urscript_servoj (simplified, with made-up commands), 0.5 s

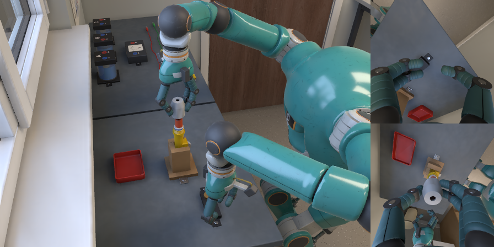R joints 152 27 -76 55 111 -108 -143, 527 74 225, 0 0 -100, -88 -48 0, 28, tips 0 -24 145, 12 22 146, -12 22 147. L joints 146 97 -100 116 -69 88 97, 457 303 77, -2 -2 -100, 65 76 -3, 31, tips 0 25 130, 12 -23 131, -12 -24 131. Torso joints 276. Base. Camera 598 830 779, -9 -77 -63, -99 13 -2
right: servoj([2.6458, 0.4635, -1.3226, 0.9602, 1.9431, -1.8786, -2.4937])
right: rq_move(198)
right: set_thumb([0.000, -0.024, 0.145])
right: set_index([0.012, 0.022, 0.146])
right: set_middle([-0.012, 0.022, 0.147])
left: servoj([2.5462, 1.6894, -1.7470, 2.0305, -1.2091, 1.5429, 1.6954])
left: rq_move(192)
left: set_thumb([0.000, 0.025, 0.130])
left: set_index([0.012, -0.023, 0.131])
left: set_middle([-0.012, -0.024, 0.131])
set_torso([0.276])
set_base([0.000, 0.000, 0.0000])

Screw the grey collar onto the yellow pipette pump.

right: servoj([2.6234, 0.4726, -1.3147, 0.9803, 1.9464, -1.8665, -2.4897])
right: rq_move(229)
right: set_thumb([0.000, -0.009, 0.140])
right: set_index([0.012, 0.011, 0.143])
right: set_middle([-0.012, 0.008, 0.142])
left: servoj([2.5454, 1.6896, -1.7467, 2.0310, -1.2098, 1.5423, 1.6932])
set_base([0.000, 0.000, 0.0001])
